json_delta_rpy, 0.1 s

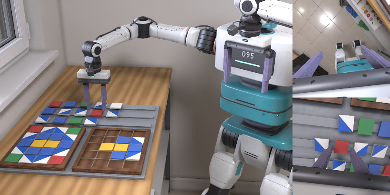R 430 -538 52, 0 0 -100, 56 -83 0, 57. L 295 79 283, 0 0 -100, 0 -100 0, 128. Base. Camera 1394 681 787, -66 -63 -41, -68 73 -2

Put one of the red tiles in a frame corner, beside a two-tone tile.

{"right": {"position": {"x": 0.9, "y": 0.0, "z": -4.0}}}
